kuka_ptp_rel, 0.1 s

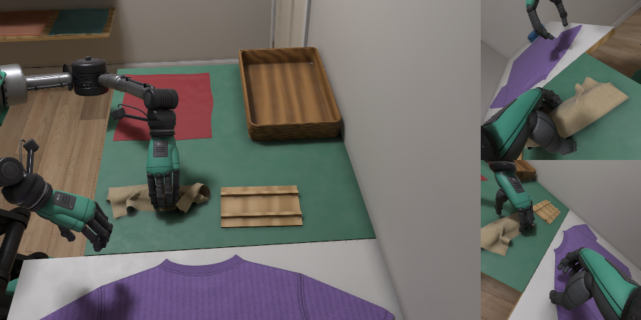R joints 127 77 -78 140 81 -89 63, 451 -205 112, -1 0 -100, 100 -1 -1, 44, tips 15 17 124, 21 76 126, 4 76 126, -13 77 121, -27 78 109. L joints 98 29 -66 85 100 -77 -38, 575 4 22, 0 0 -100, 1 100 0, 80, tips 15 1 124, 21 -94 125, 4 -94 125, -12 -94 122, -28 -95 107. Torso joints 89. Base. Camera 734 -894 937, 3 74 -68, 100 -5 0

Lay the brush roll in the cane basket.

R: GRIP(43.5)
L: GRIP(76.6)
L: SET_thumb({thumb_x -0.1, thumb_y -1.9, thumb_z 0.0})
L: SET_index({index_x 0.0, index_y 3.2, index_z 0.0})
L: SET_middle({middle_x 0.0, middle_y 3.2, middle_z 0.0})
L: SET_ring({ring_x 0.0, ring_y 3.2, ring_z 0.0})
L: SET_little({little_x 0.0, little_y 10.2, little_z 2.1})
